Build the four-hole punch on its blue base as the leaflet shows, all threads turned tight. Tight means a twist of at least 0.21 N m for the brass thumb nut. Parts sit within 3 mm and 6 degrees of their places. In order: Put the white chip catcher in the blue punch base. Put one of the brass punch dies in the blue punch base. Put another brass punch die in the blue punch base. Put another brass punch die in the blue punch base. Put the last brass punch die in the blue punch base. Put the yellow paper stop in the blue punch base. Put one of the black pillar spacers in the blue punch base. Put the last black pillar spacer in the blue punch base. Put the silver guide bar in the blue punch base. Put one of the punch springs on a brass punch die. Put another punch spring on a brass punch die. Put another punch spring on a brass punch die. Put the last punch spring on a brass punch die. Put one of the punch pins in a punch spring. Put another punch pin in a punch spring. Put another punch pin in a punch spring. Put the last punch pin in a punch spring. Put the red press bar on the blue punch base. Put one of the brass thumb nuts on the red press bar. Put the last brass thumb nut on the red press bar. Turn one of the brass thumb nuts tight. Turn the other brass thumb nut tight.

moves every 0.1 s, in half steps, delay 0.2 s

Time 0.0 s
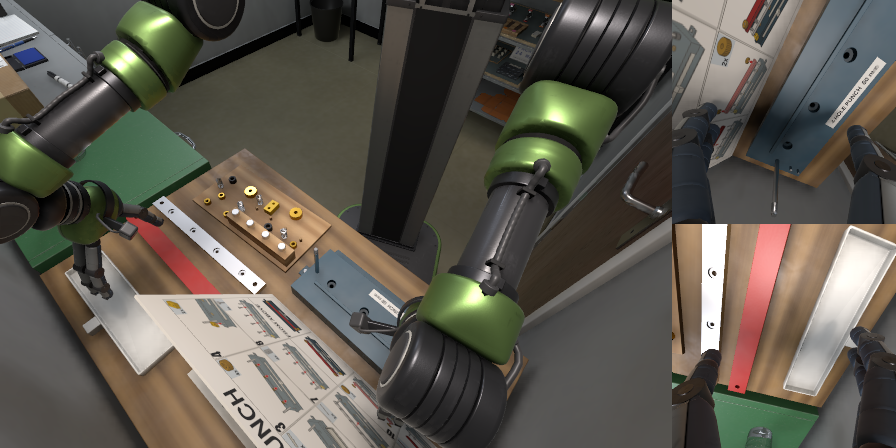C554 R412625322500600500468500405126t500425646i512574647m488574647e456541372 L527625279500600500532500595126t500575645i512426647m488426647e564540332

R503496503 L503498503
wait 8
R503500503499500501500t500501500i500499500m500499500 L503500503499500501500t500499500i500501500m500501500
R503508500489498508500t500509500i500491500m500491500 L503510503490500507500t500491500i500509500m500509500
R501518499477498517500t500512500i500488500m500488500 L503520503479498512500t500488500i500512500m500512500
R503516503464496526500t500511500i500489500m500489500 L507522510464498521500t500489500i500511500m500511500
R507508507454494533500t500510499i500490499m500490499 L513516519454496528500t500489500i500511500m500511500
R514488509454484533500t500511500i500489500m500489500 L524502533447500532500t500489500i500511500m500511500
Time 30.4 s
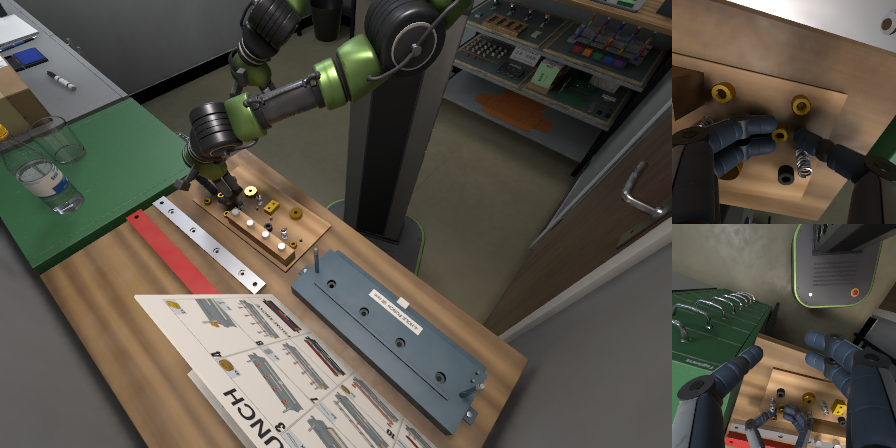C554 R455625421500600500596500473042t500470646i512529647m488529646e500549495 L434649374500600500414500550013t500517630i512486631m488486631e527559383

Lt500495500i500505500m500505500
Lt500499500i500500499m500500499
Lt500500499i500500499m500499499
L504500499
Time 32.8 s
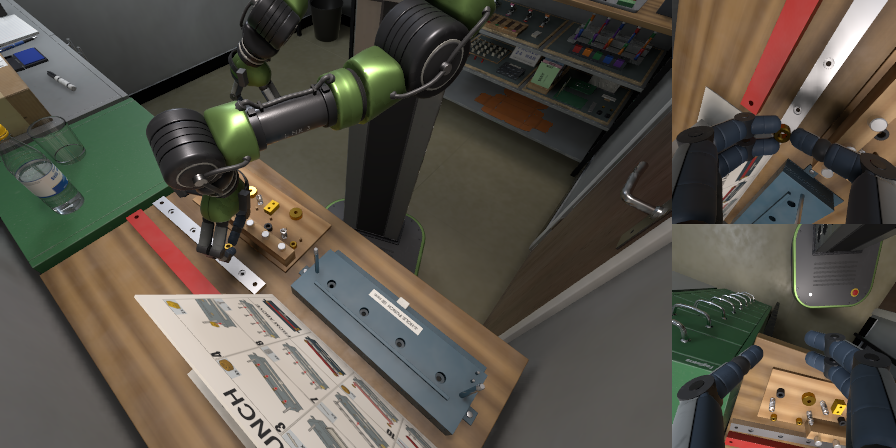C554 R455625421500600500596500473042t500470646i512529647m488529646e500549495 L454627326489595471526531591008t500514629i512489631m488489630e531558367

L564494431480566511500
L570496432484568510500
L573496432490570507500
L574498433494570503500
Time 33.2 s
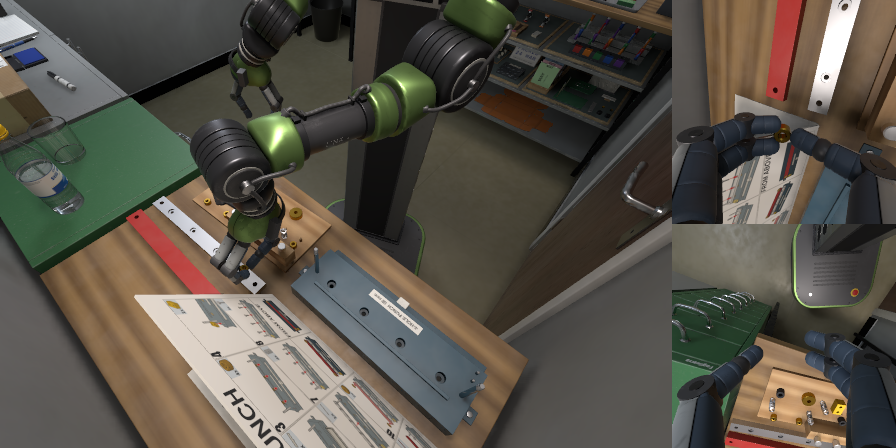C554 R455625421500600500596500473042t500470646i512529647m488529646e501549495 L465626313468588466556547569008t500514629i512489631m488489630e542565369

L576498432499570499500
L579502434501570493500
L579502437503568489500
L579502440504568482500
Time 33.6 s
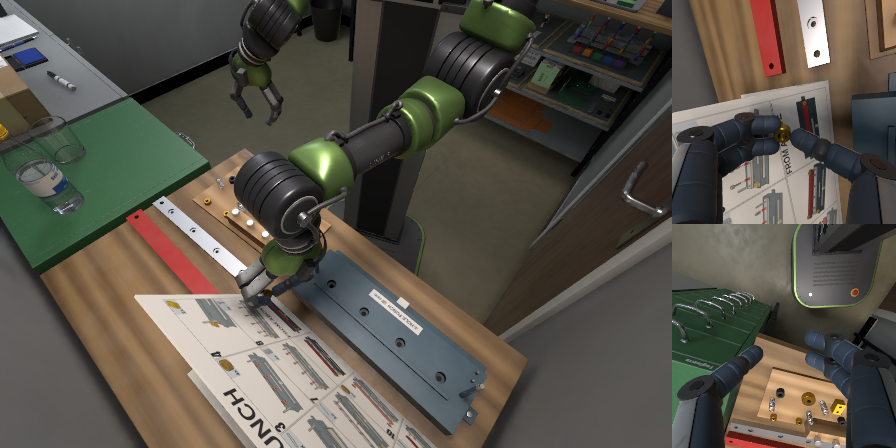C554 R455625421500600500596500473042t500470646i512529647m488529646e500549495 L476626302455587479577550541008t500514629i512489631m488489630e550567366

L578502443503566477500
L578504449502566473500
L577506453500564469500
L577506456498562466500
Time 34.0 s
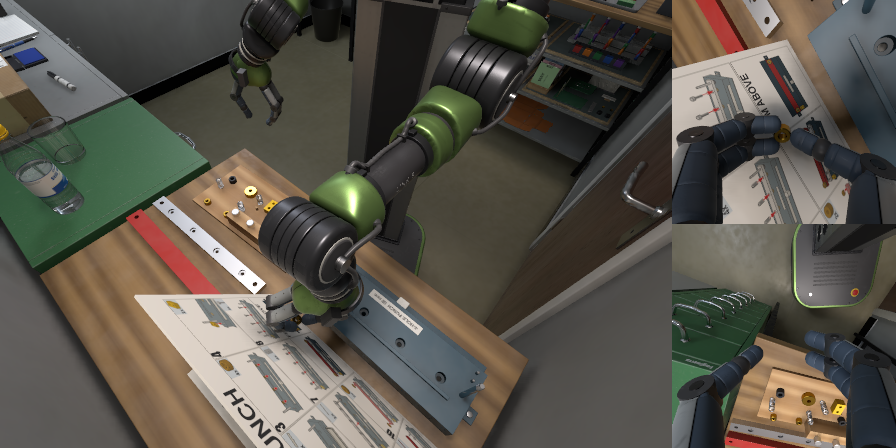C554 R455625421500600500596500473042t500470646i512529647m488529646e500549495 L487626293458591495590543513008t500514629i512489631m488489630e551565359

L578506457493560465500
L580508461489560466500
L584510466488562467500
L589514469485562470500
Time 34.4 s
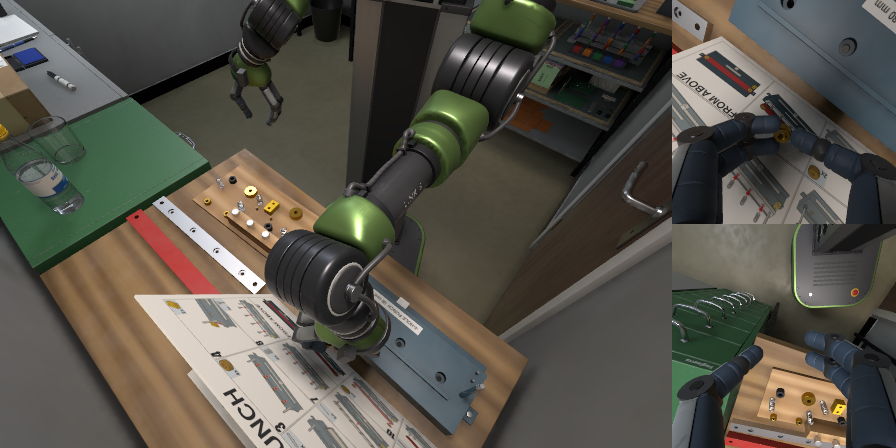C554 R455625421500600500596500473042t500470646i512529647m488529646e500549495 L501628284477597507594524476008t500514629i512489631m488489630e550561353

L595514469485564476500
L602518473485566481500
L609520474487568487500
L618524480489568491500
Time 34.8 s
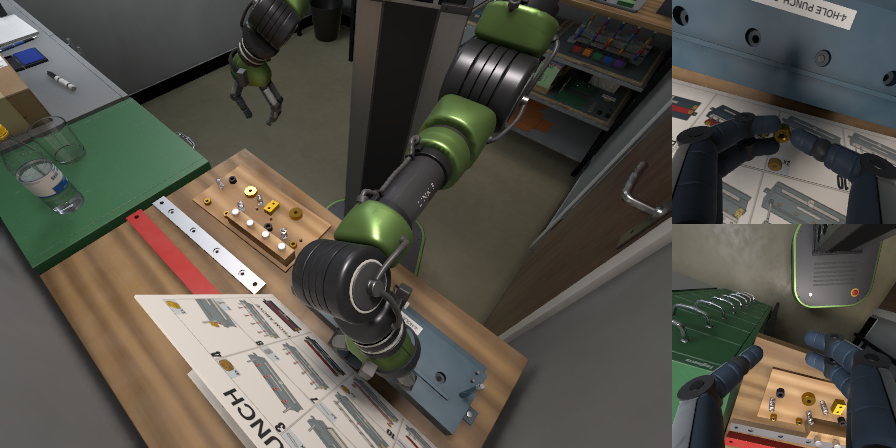C554 R455625421500600500596500473042t500470646i512529647m488529646e500549495 L516630279495600505582507443008t500514629i512489631m488489630e553564356

L625526487493568496500
L616530496496562499500
L596532501499548501500
L565528504499532501500
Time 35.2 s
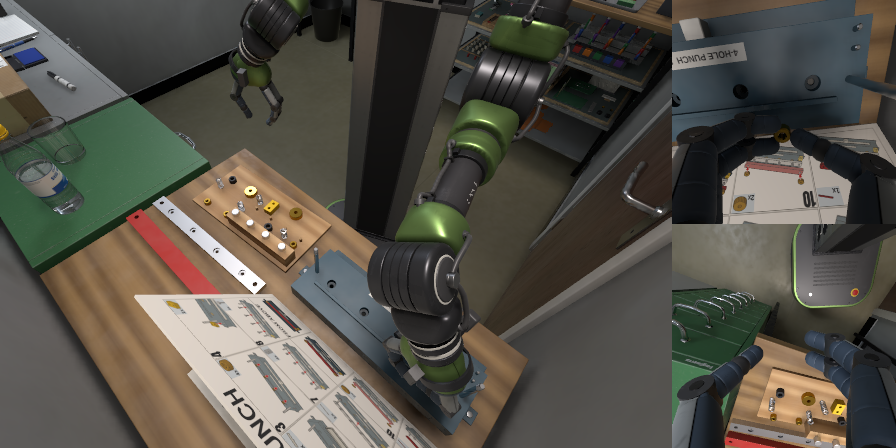C554 R455625421500600500596500473042t500470646i512529647m488529646e500549495 L535635275500600501554500416008t500514629i512489631m488489630e565571364

L534518503499518501500
L514508503
hold
hold
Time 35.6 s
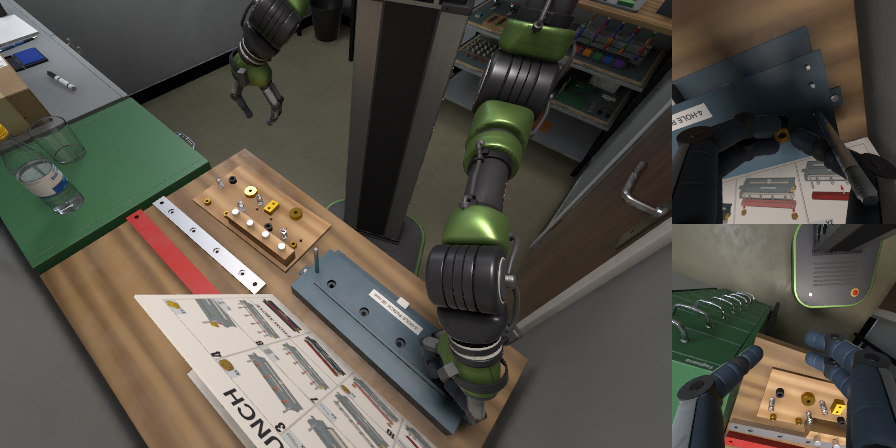C554 R455625421500600500596500473042t500470646i512529647m488529646e500549495 L545639275499600500538500408008t500514629i512489631m488489630e572574371

hold
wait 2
L501498501m500499500
hold
hold
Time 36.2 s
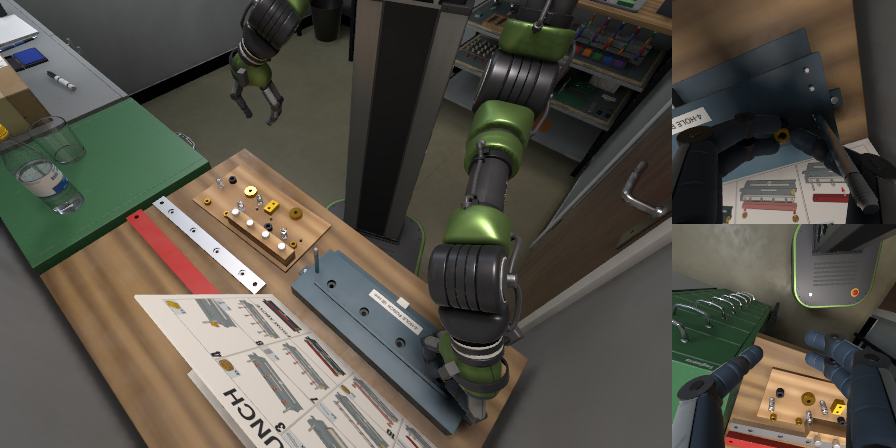C554 R455625421500600500596500473042t500470646i512529647m488529646e500549495 L546639276499600500538500407008t500514629i512489631m488489630e572574371

L500508503
L499516504m500501500
L499516504
hold
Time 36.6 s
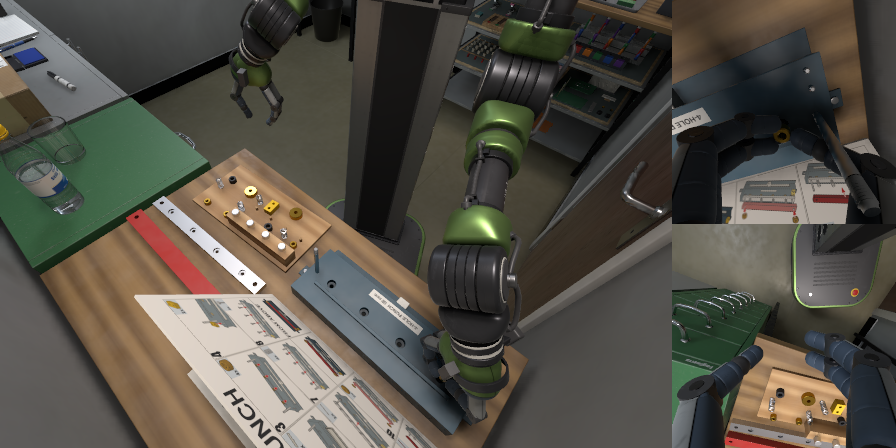C554 R455625421500600500596500473042t500470646i512529647m488529646e500549495 L546640276499600500538500407008t500514629i512489631m488488631e572574371

hold
hold
L500500500
hold
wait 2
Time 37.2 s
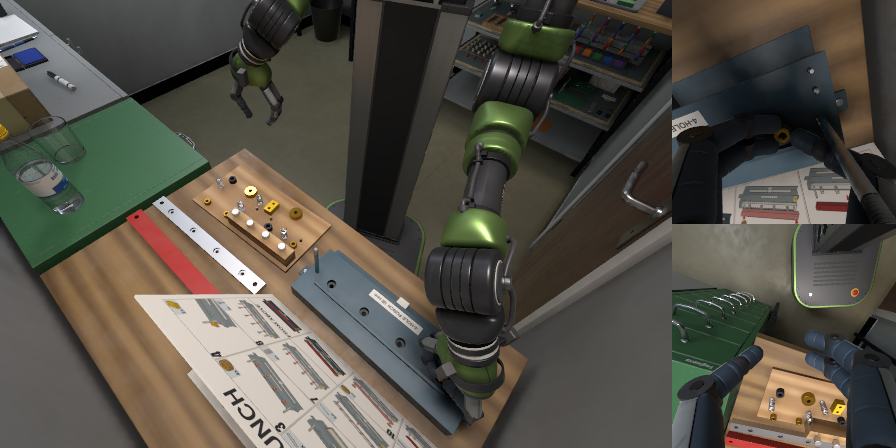C554 R455625421500600500596500473042t500470646i512529647m488529646e500549495 L546642276499600500538500407008t500514629i512489631m488489631e572574371

L500500500
hold
hold
hold
hold
L500498503
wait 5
Lt500501500i500499500m500499500
Lt500503500i500497500m500497500
hold
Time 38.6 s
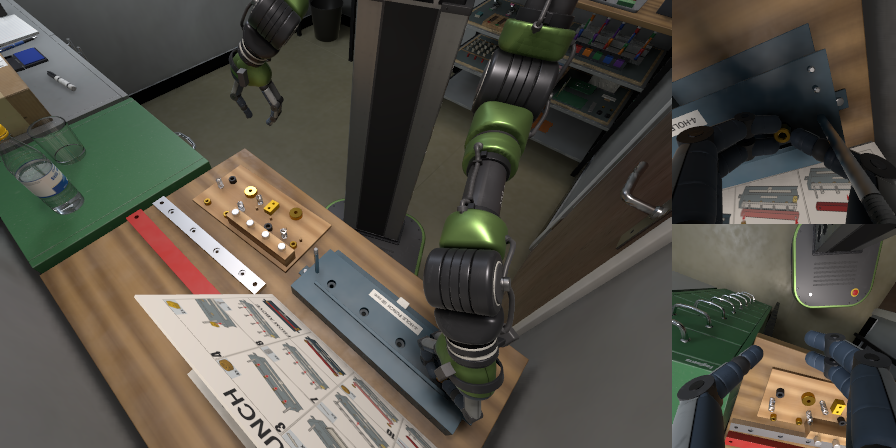C554 R455625421500600500596500473042t500470646i512529647m488529646e500549495 L545642276499600500538500407008t500514629i512489631m488489631e572574371

Lt500501500i500497500m500497500
hold
hold
hold
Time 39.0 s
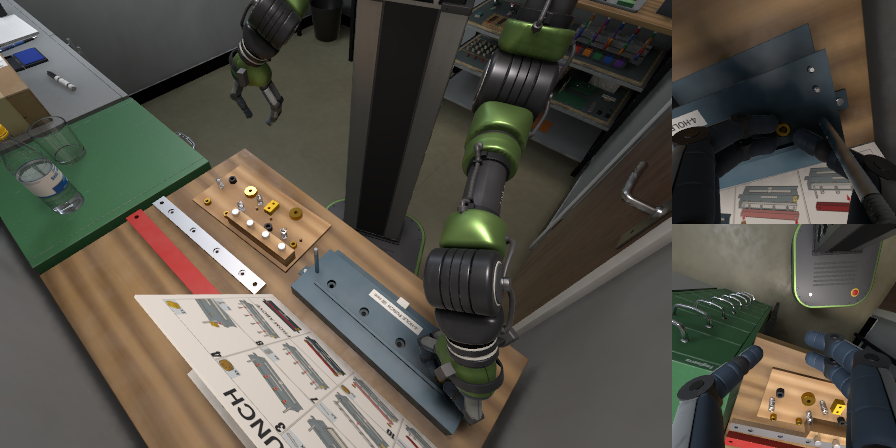C554 R455625421500600500596500473042t500470646i512529647m488529646e500549495 L545642276499600500538500407014t500516629i512485631m488486631e572574371

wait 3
L493482504500502500500t500503500i500497500m500497500
L480464511500504500500
L450448526500512500500m500497500
L422440543500518500500
L400440555500524500500
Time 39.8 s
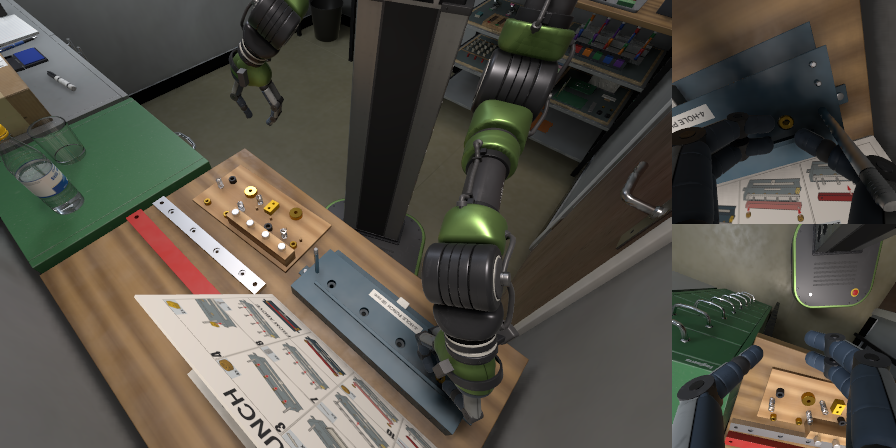C554 R455625421500600500596500473042t500470646i512529647m488529646e500549495 L544640276499600500537500407017t500518629i512483631m488484631e572574372

L390442562500528500500
L387448568500532500500
L385452571500534500500
L386458575501536501500
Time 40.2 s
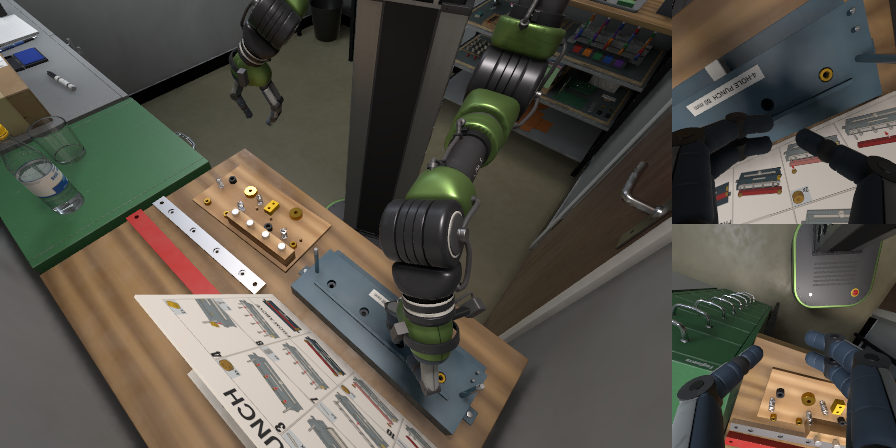C554 R455625421500600500596500473042t500470646i512529647m488529646e500549495 L528629285500600500524500403020t500519629i512482631m488482631e570575375

L386464578501536501500
L386470581501538501500
L384476582501538501500
L387482585501540499500
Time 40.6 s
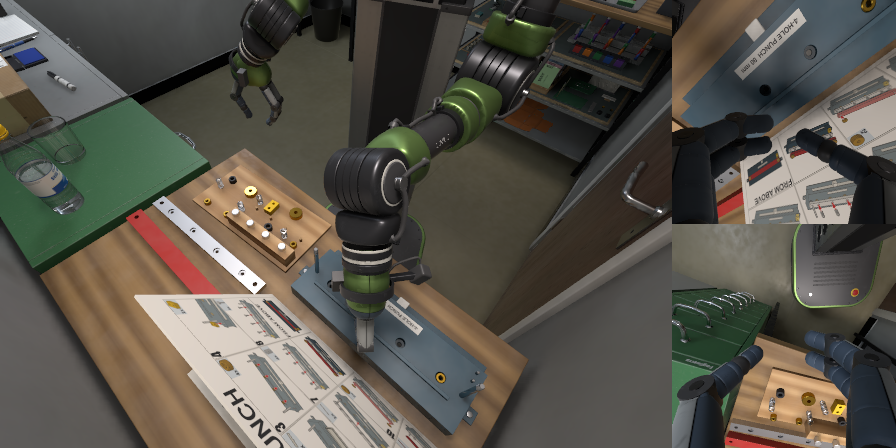C554 R455625421500600500596500473042t500470646i512529647m488529646e500549495 L509622297500600500504500400020t500519629i512482631m488482631e567575378

L389488586500542500500
L390494591500544500500
L391500592501546501500
L394506595501546501500
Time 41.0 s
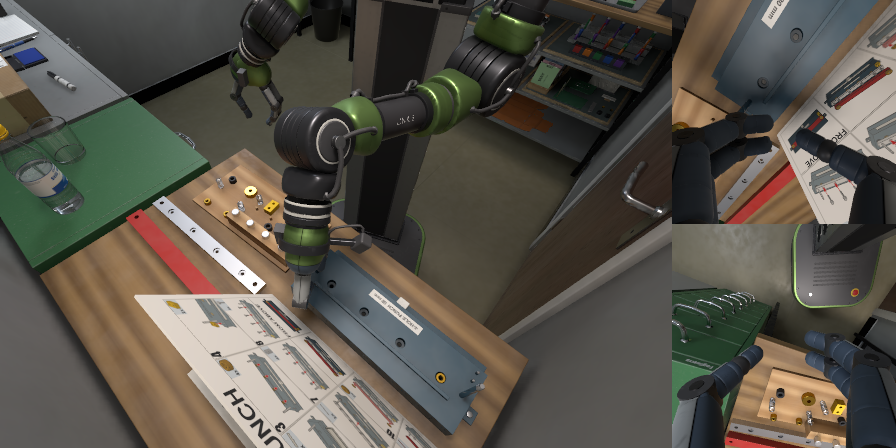C554 R455625421500600500596500473042t500470646i512529647m488529646e500549495 L490620311501600500481500402020t500519629i512482631m488482631e562574380

L396512596501548501500
L397520598501548501500
L398524596501548501500
L403530598501548501500
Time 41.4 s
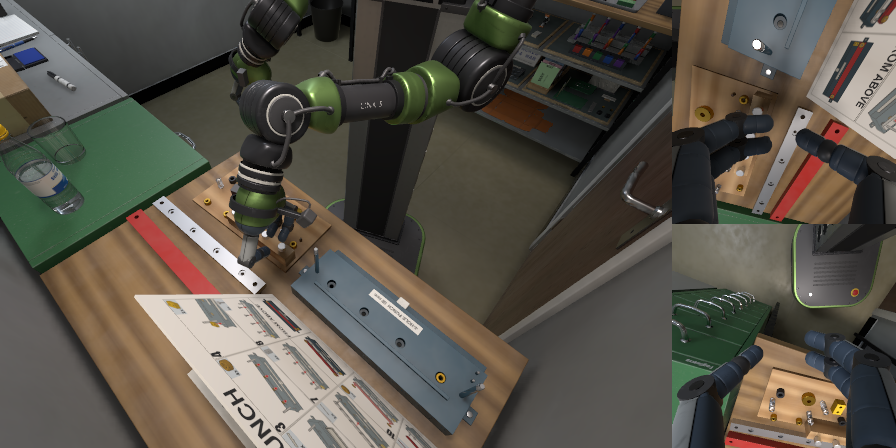C554 R455625421500600500596500473042t500470646i512529647m488529646e500549495 L472621326501600500456500410020t500519629i512482631m488482631e557573382

L403532598501550501500
L405536598501550501500
L404538596500550503500
L405542598500550503500
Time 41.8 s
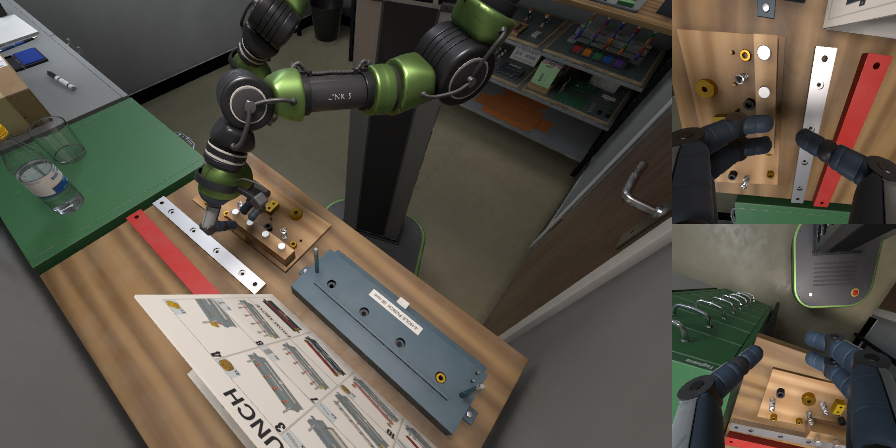C554 R455625421500600500596500473042t500470646i512529647m488529646e500549495 L458625340501600500436501423020t500519629i512482631m488482631e550571383

L407544596500550503500
L406544595501550501500
L410544588501546501500
L427544571501538501500
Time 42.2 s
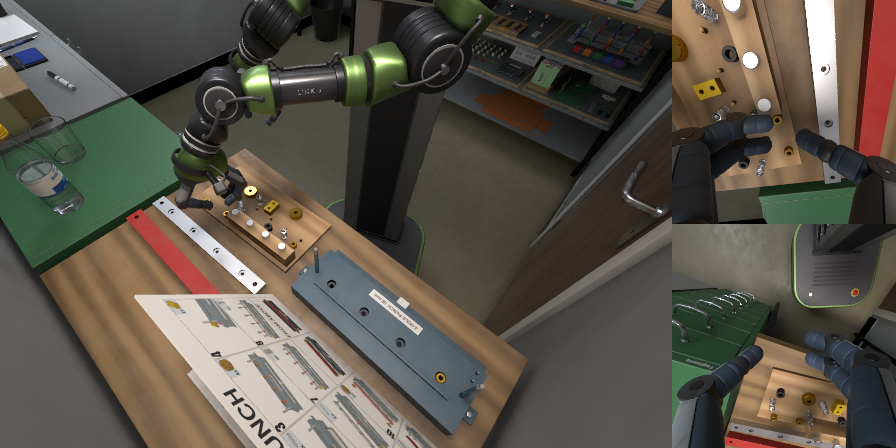C554 R455625421500600500596500473042t500470646i512529647m488529646e500549495 L440633357501600500415500448020t500519629i512482631m488482631e540567385

L450540549501526501500
L474528528
hold
L497504506
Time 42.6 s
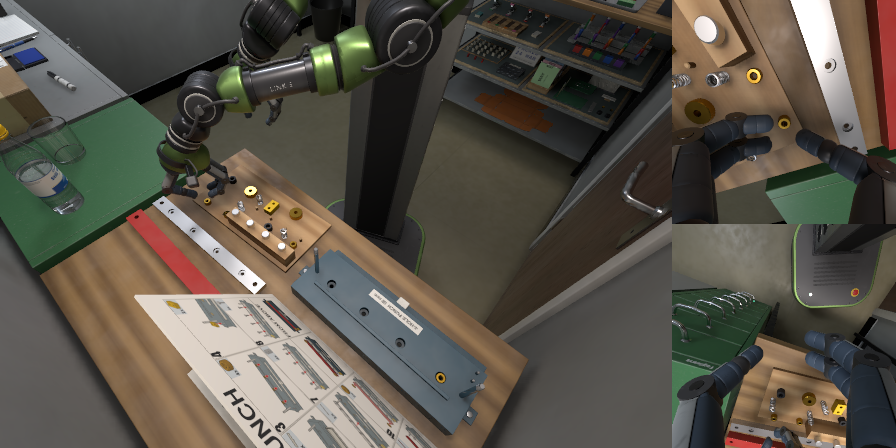C554 R455626421500600500596500473042t500470646i512529647m488529646e500549495 L428640368501600500406501466020t500519629i512482631m488482631e527560387

L501500501499502501500
hold
hold
hold
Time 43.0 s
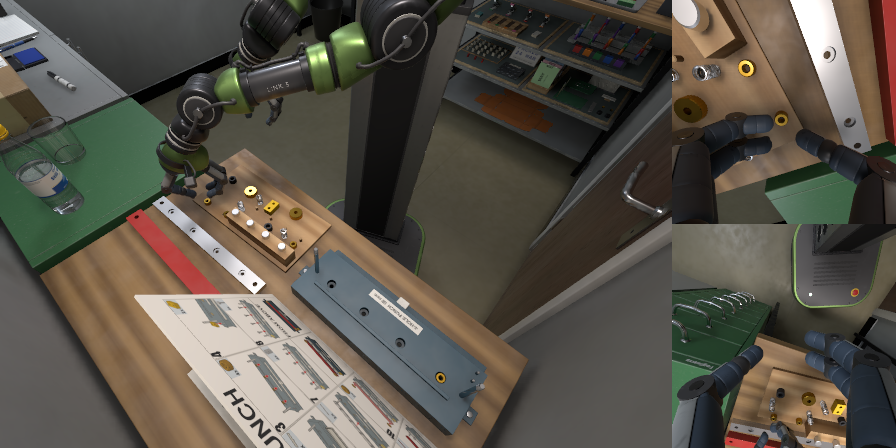C554 R455625421500600500596500473042t500470646i512529647m488529646e500549495 L427642369500600500405500467020t500519629i512482631m488482631e525558387

hold
L501498499
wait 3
L503516500
L503532500
L504540499
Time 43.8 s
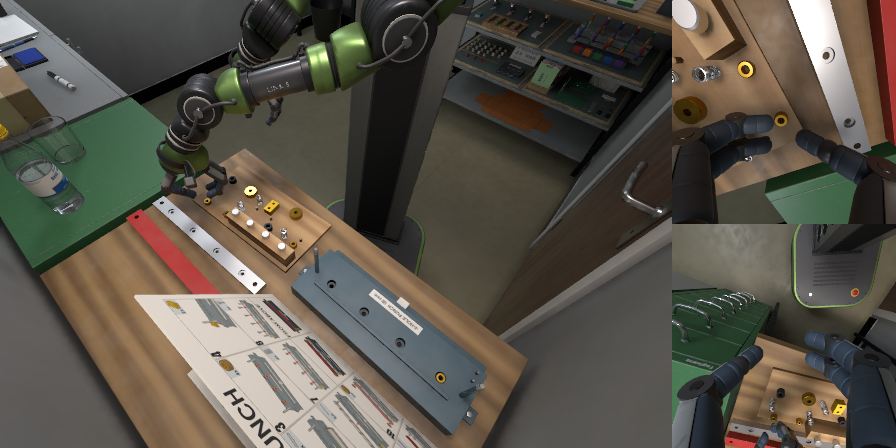C554 R455625421500600500596500473042t500470646i512529647m488529646e500549495 L427642369500600500405500468020t500519629i512482631m488482631e525558387

L504538499
L503526500
hold
L501504501501500501500
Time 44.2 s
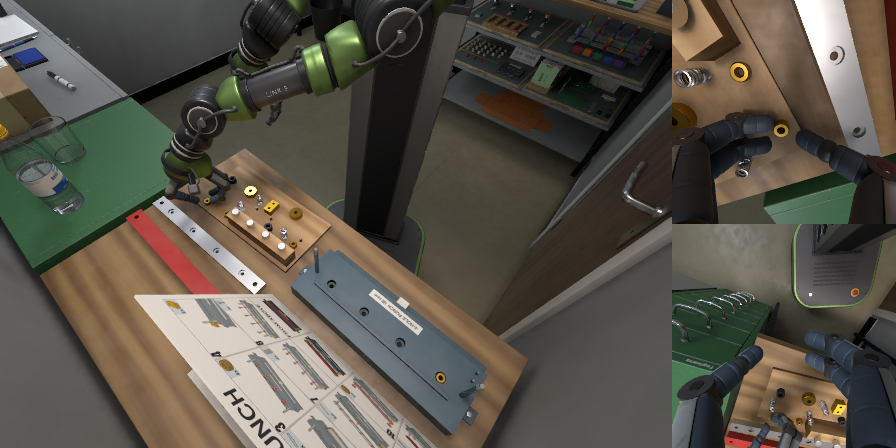C554 R455625421500600500596500473042t500470646i512529647m488529646e500549495 L428646369500600500405500468020t500519629i512482631m488482631e522556387

hold
hold
hold
Lt500495501i500505500m500505500
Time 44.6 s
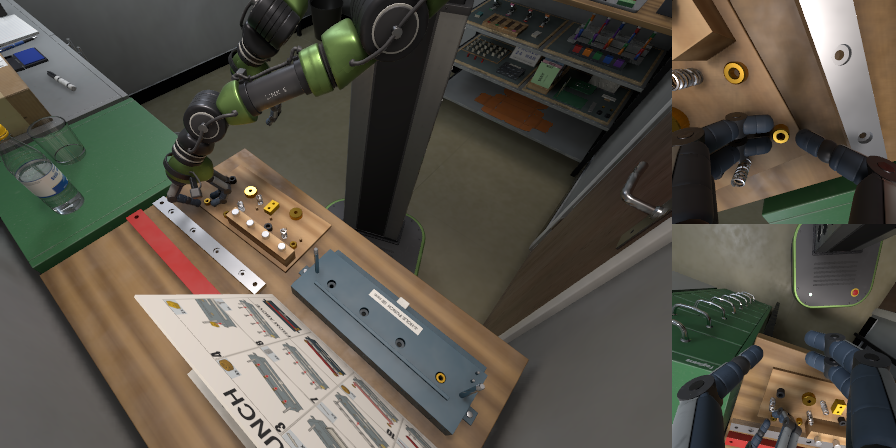C554 R455625421500600500596500473042t500470646i512529647m488529646e500549495 L427649369500600500405500468020t500519629i512482631m488482631e521555386

Lt500495500
Li500505500m500505500
Lt500495500i500505500m500505500
Lt500495500i500505500m500505500
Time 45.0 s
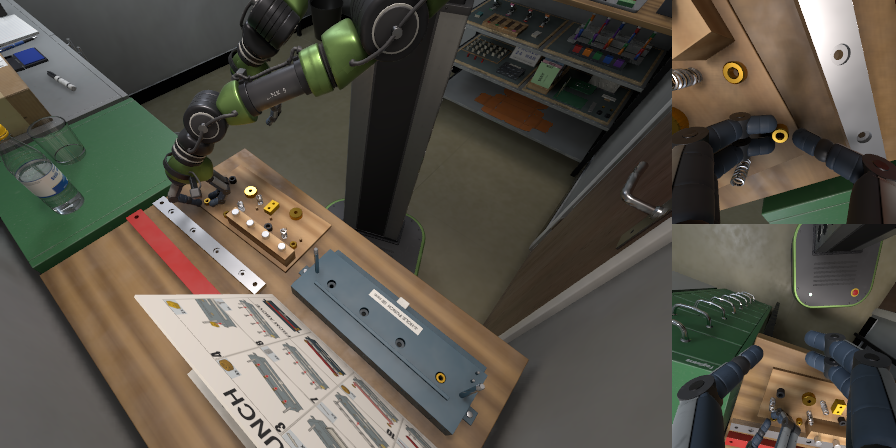C554 R455625421500600500596500473042t500470646i512529647m488529646e500549495 L427649369500600500405500468012t500515630i512486631m488486631e521555386

Lt500495500i500505500m500505500
Lt500500499i500501499m500500499
hold
L504494499m500499499
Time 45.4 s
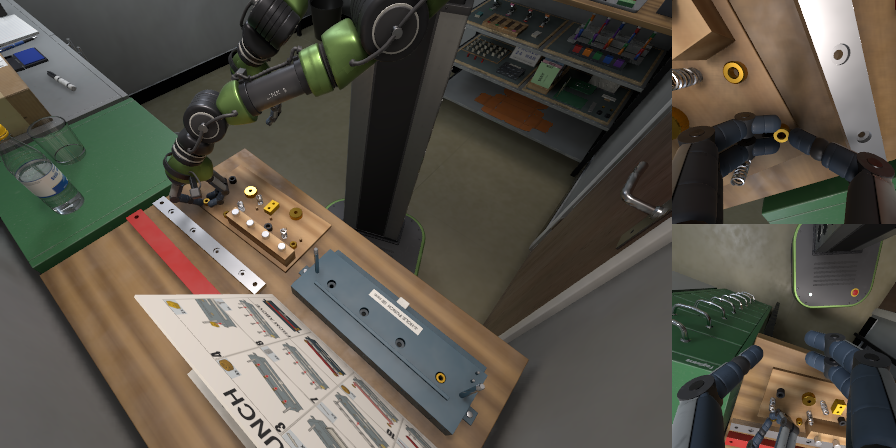C554 R455625421500600500596500473042t500470646i512529647m488529646e500549495 L427649369500600500405500468006t500513630i512489632m488490631e521555386

L503484497500498500500
L507468482500492500500
L519454459500480500500
L535444433500466500500
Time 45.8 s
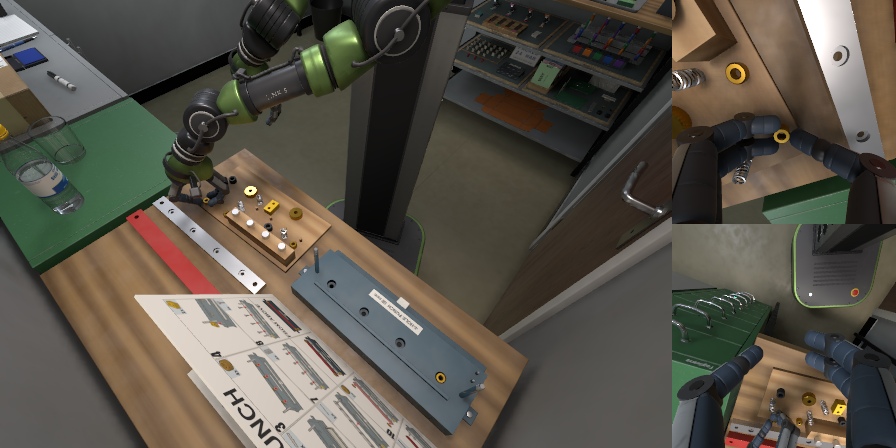C554 R455626421500600500596500473042t500470646i512529647m488529646e500549495 L428648369500600500405500468008t500514629i512488631m488489630e522555386

L549440410500456500500
L561442396500448500500
L571446392500444500500
L578452391499442499500
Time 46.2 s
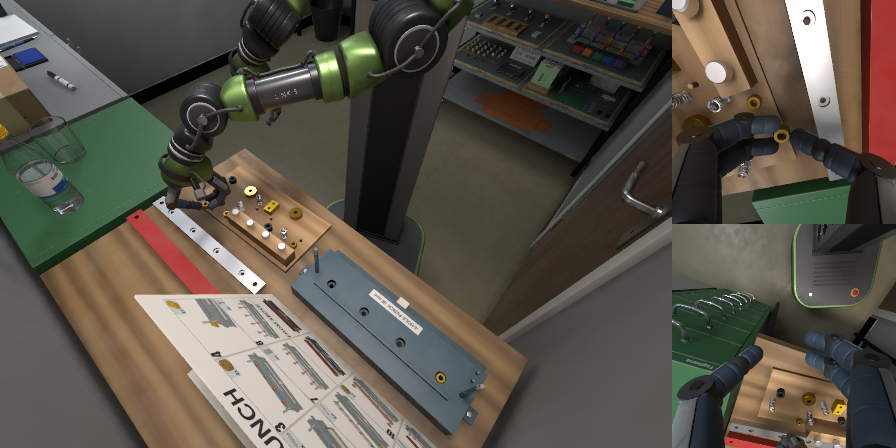C554 R455625421500600500596500473042t500470646i512529647m488529646e500549495 L432640360500600501411500454008t500514629i512488631m488489630e529561385

L586458394499442499500
L590462395499442499500
L596466398499442499500
L602472404499444499500
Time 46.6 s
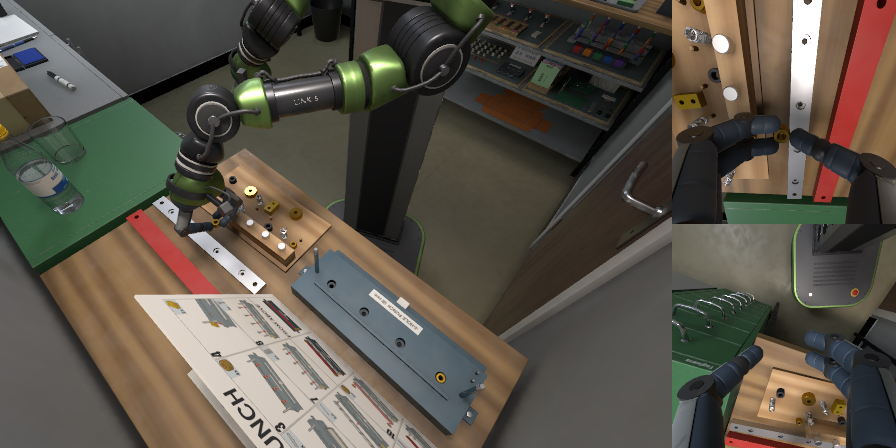C554 R455625421500600500596500473042t500470646i512529647m488529646e500549495 L445632340500600501433500425008t500514629i512488631m488489630e537565381

L606476405499444499500
L610482409500446500500
L614486414500446500500
L618492418500446500500
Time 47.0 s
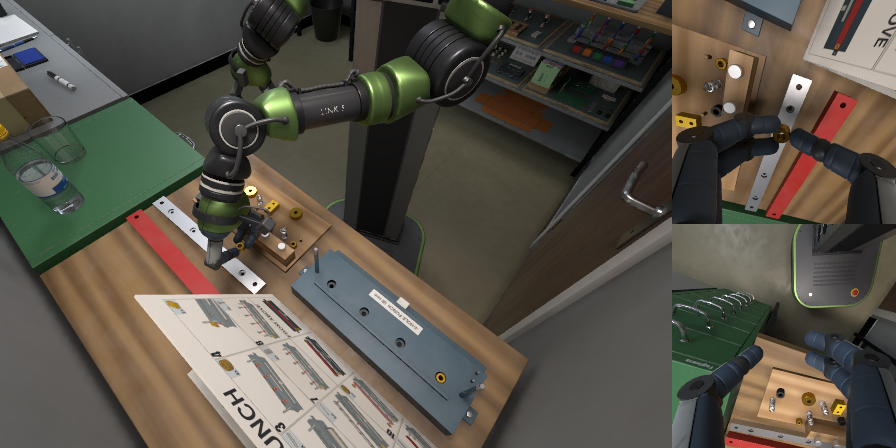C554 R455625421500600500596500473042t500470646i512529647m488529646e501549495 L461627324500600500460500408008t500514629i512488631m488489630e545569378

L620496422499448499500
L621500426499450499500
L624506429499450499500
L625510434499452499500
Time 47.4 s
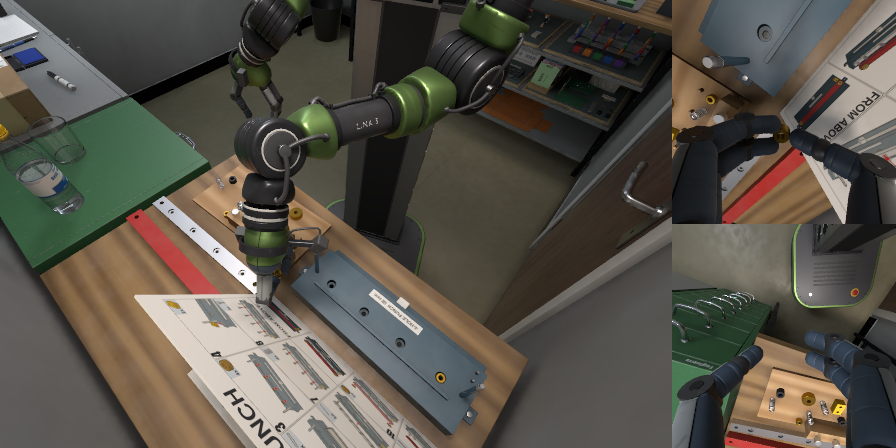C554 R455625421500600500596500473042t500470646i512529647m488529646e500549495 L480626310499600500489500401008t500514629i512488631m488489630e553571376

L629514438500454497500
L629520444500456500500
L631524448500456500500
L631532453499458499500
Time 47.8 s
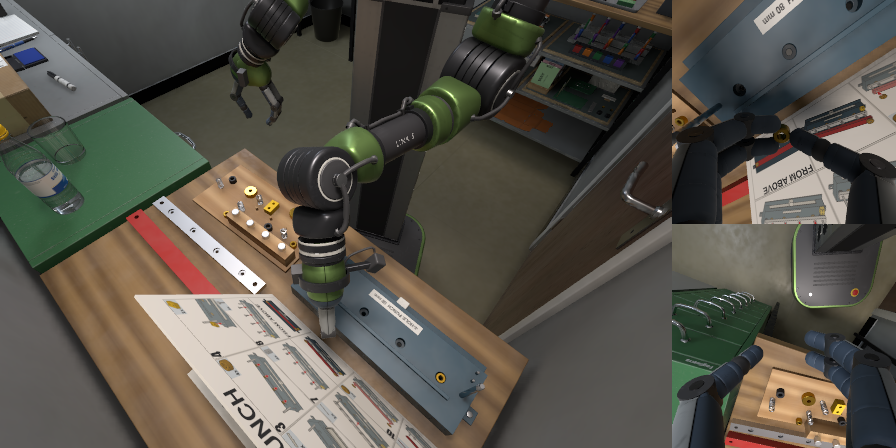C554 R455625421500600500596500473042t500470646i512529647m488529646e500549495 L498627301499600500513500401008t500514629i512488631m488489630e560573376

L629538458499460499500
L614542467499466499500
L588542476499474499500
L557536487
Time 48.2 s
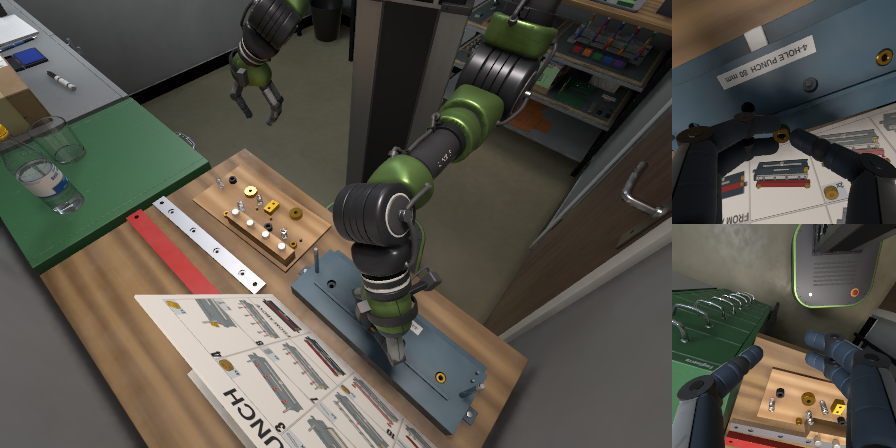C554 R455625421500600500596500473042t500470646i512529647m488529646e501549495 L521633291499600500539500408008t500514629i512489631m488489630e567575376

hold
L511510497500498500500
L503502500500498500500
Lt500499500
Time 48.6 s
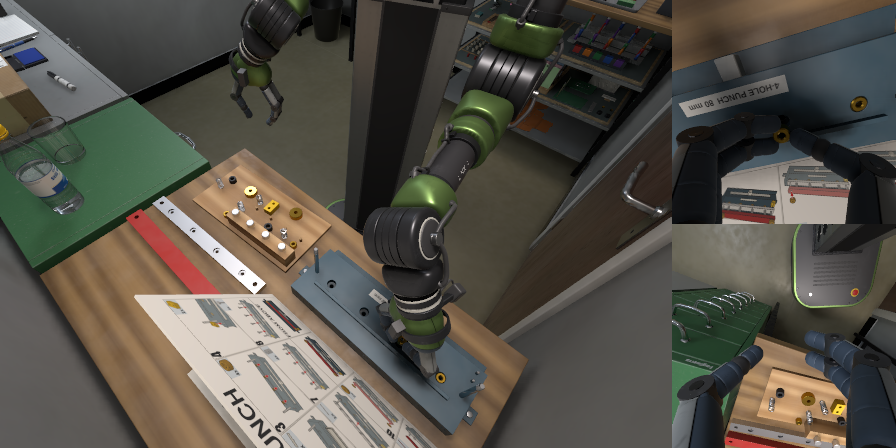C554 R455625421500600500596500473042t500470646i512529647m488529646e500549495 L530639289500600500547500412008t500514629i512489631m488489630e569575376

hold
L501500501
L501510501
L501518504
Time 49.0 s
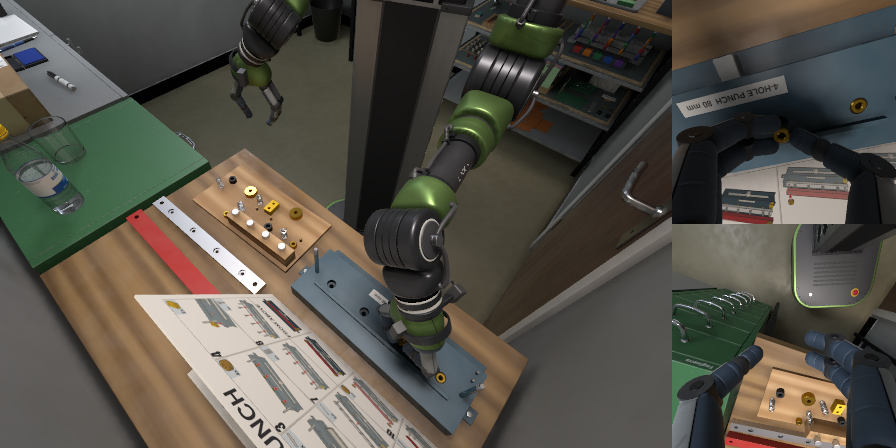C554 R455625421500600500596500473042t500470646i512529647m488529646e500549495 L531639289500600500547500412008t500514629i512488631m488489630e569575376

L501518504
hold
hold
hold
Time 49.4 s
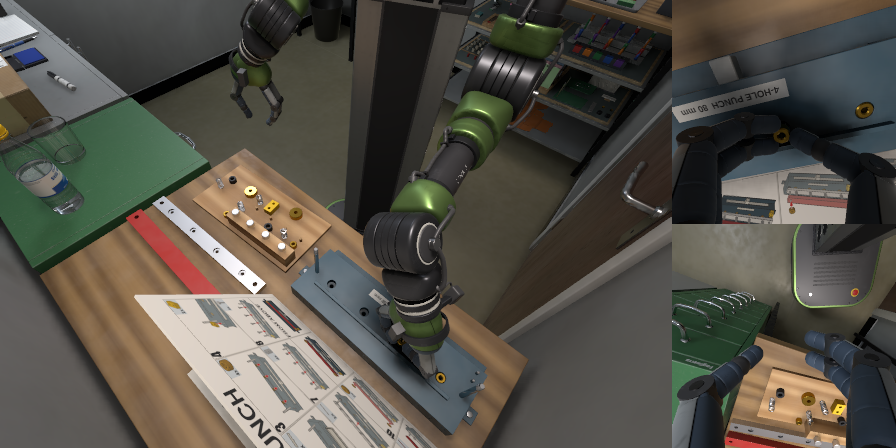C554 R455625421500600500596500473042t500470646i512529647m488529646e500549495 L531641289500600500547500412008t500514629i512488631m488489630e569575376

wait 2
Lt500500501i500501500
Lt500502500i500498500m500498500
Lt500503500i500497500m500497500
hold
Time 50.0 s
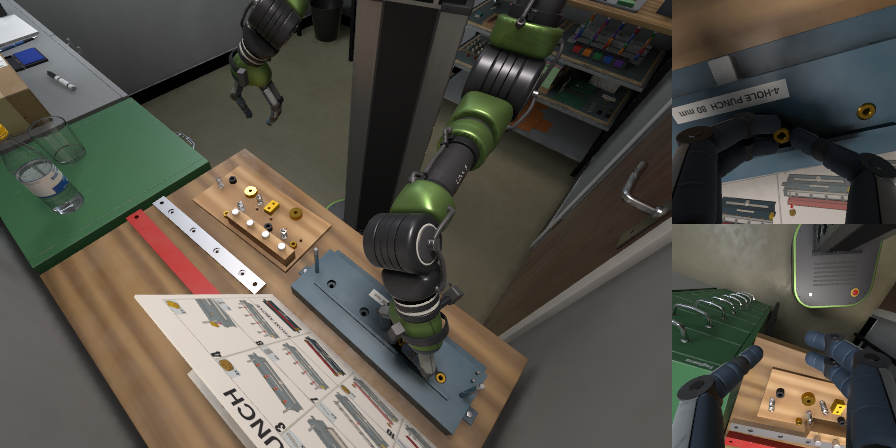C554 R455625421500600500596500473042t500470646i512529647m488529646e500549495 L531642289500600500547500412008t500514630i512488631m488489630e569575376

Lt500501500i500498500m500498500
hold
hold
hold
hold
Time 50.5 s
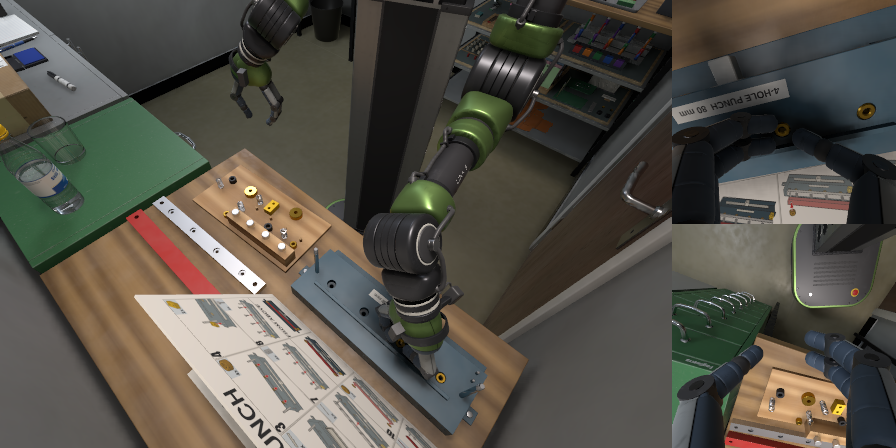C554 R455625421500600500596500473042t500470646i512529647m488529646e500549495 L531642289500600500547500412013t500516630i512486631m488486630e569575376

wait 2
L493480504t500503500i500497500m500497500
L480460508500502500500
L452440519500504500500m500497500
L423430533500508500500
L400428547500512500500
L392432558500514500500
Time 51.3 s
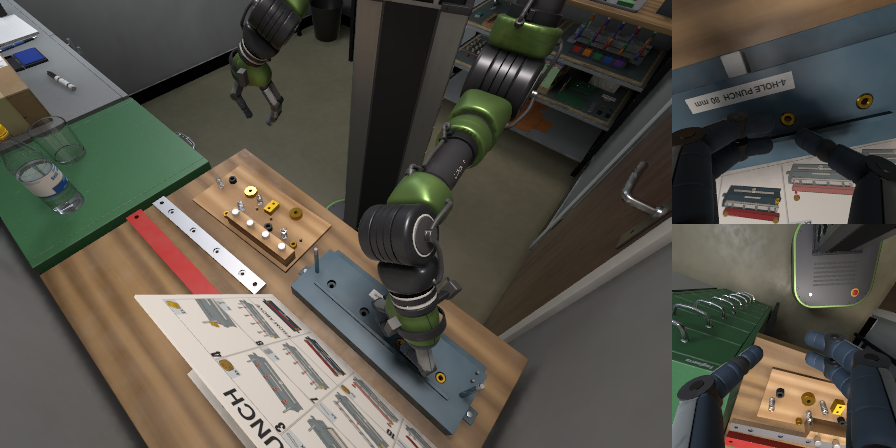C554 R455625421500600500596500473042t500470646i512529647m488529646e500549495 L528637290500600500547500412018t500519630i512483631m488483631e569575377

L387440565500516500500
L387446571501518501500
L386454578501522501500
L387464582501524501500
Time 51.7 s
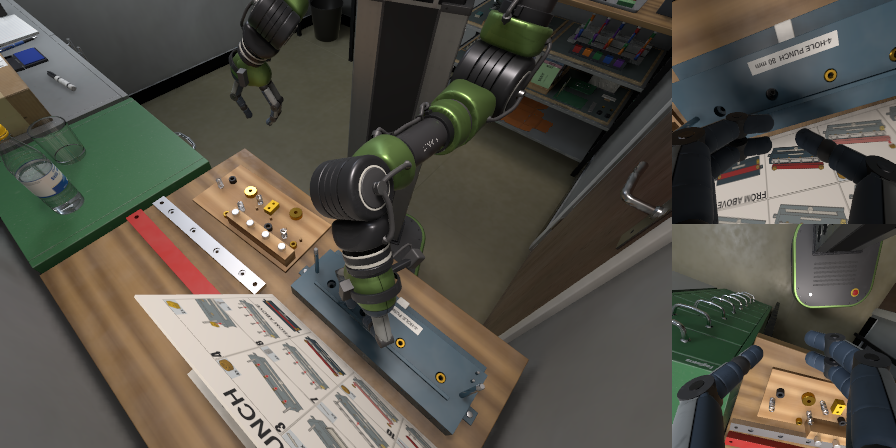C554 R455625421500600500596500473042t500470646i512529647m488529646e500549495 L513627297500600499541499409019t500519630i512482631m488482631e564574377

L387476588500524500500
L389486592500526500500
L393498596503528500500
L394504598501528501500
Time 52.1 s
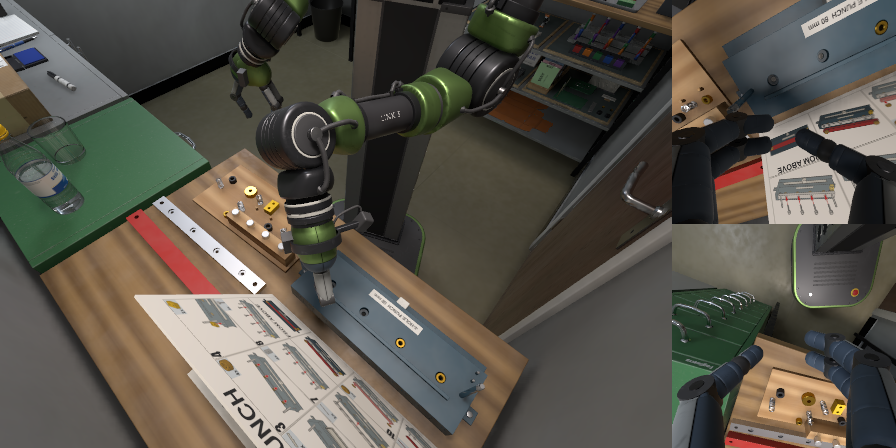C554 R455625421500600500596500473042t500470646i512529647m488529646e500549495 L492619311500600499528499404019t500519630i512482631m488482631e557573378

L398516599501528501500
L400524601501528501500
L404534599501528501500
L404542599501528501500
